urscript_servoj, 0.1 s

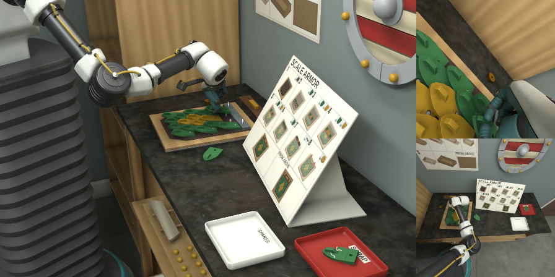R joints 5 44 91 75 -64 -71, 461 -396 46, 27 -6 -96, 48 87 8, 0, tips 17 36 106, 19 55 107, 7 44 66, -10 42 59, -22 41 54. Torso joints 456. Base. Camera -675 -1574 748, 61 66 -44, 72 -69 -4
servoj([0.0912, 0.7614, 1.5910, 1.3101, -1.1218, -1.2390])
rq_move(255)
set_thumb([0.017, 0.036, 0.106])
set_index([0.019, 0.055, 0.107])
set_middle([0.007, 0.044, 0.066])
set_ring([-0.010, 0.042, 0.059])
set_little([-0.022, 0.041, 0.054])
set_torso([0.456])
set_base([0.000, 0.000, 0.0000])

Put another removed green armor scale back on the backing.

servoj([0.0921, 0.7557, 1.5832, 1.3055, -1.1209, -1.2455])
set_thumb([0.018, 0.039, 0.105])
set_index([0.019, 0.054, 0.106])
set_middle([0.006, 0.045, 0.066])
